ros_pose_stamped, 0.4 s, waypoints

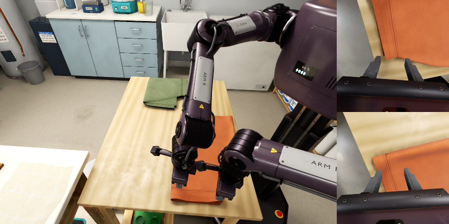R 541 -68 901, -7 -9 -99, -67 -73 12, 51. L 439 30 887, -8 -9 -99, -73 -67 12, 55. Base. Camera 740 181 1505, -37 -64 -68, -87 50 1
right_pose: {position: {x: 0.5413, y: -0.0682, z: 0.9009}, orientation: {x: 0.931, y: -0.361, z: -0.016, w: 0.056}}
right_gripper: {position: 0.0512}
left_pose: {position: {x: 0.4393, y: 0.0298, z: 0.8871}, orientation: {x: 0.915, y: -0.400, z: -0.017, w: 0.056}}
left_gripper: {position: 0.0547}
base: {forward: 0.0000, left: 0.0000, turn_left: 0.000}

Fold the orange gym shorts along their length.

right_pose: {position: {x: 0.5572, y: -0.0566, z: 0.8774}, orientation: {x: 0.954, y: -0.291, z: -0.019, w: 0.067}}
right_gripper: {position: 0.0562}
left_pose: {position: {x: 0.4397, y: 0.0297, z: 0.8715}, orientation: {x: 0.954, y: -0.291, z: -0.018, w: 0.066}}
base: {forward: 0.0003, left: 0.0001, turn_left: 0.000}
